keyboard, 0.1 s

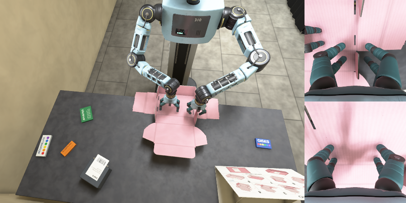R 86 1039 510, -2 99 -13, 99 0 -12, 97, tips 19 -56 131, 19 56 131, -19 56 131, -19 -56 131. L 244 994 463, 1 100 4, 99 0 -12, 44, tips 19 30 131, 19 -30 131, -19 -30 131, -19 30 131. Base. Camera 1807, -2 88 47, 100 3 0

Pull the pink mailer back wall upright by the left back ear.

R> x4
